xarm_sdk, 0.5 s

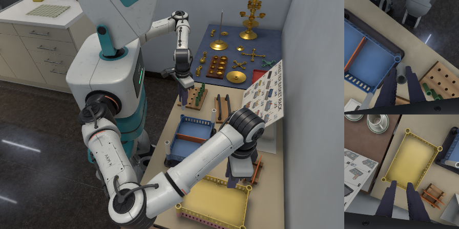R 450 -360 320, 0 0 -100, 0 100 0, 24. L 306 135 183, 0 1 -100, -49 87 1, 20. Base. Camera 316 -692 969, -6 68 -73, 100 3 -5
right.set_servo_cartesian([449.9, -359.8, 320.0, 179.7, 0.0, 179.8])
right.set_gripper_position(157)
left.set_servo_cartesian([305.7, 134.5, 183.3, 179.7, 0.2, -150.9])
left.set_gripper_position(133)
base.move(0.0, 0.0, 0.0)

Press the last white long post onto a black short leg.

right.set_servo_cartesian([449.7, -359.4, 320.1, 179.7, 0.0, 179.8])
left.set_servo_cartesian([301.9, 119.6, 182.3, 180.1, -0.1, -150.7])
left.set_gripper_position(3)
